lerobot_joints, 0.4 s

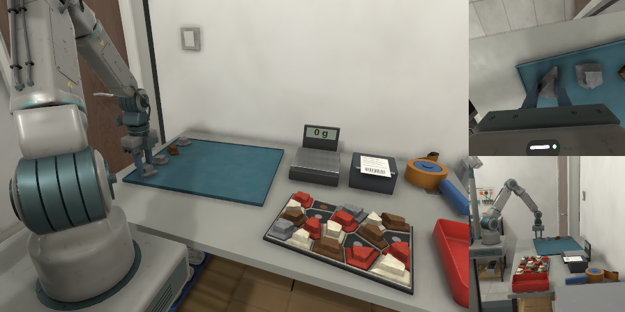R joints -48 35 -26 116 26 35 -80, 463 203 33, 0 -1 -100, 100 -9 0, 33. Torso joints 525. Base. Camera -179 -363 455, 84 33 -43, 36 -93 -1
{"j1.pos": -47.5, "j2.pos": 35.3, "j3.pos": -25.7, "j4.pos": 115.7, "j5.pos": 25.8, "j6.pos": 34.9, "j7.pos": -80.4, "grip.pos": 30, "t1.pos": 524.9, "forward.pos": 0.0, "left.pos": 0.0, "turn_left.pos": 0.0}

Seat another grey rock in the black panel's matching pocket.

{"j1.pos": -48.2, "j2.pos": 30.4, "j3.pos": -31.5, "j4.pos": 119.5, "j5.pos": 25.7, "j6.pos": 37.0, "j7.pos": -74.9, "grip.pos": 0, "t1.pos": 525.2, "forward.pos": 0.2, "left.pos": 0.0, "turn_left.pos": 0.0}
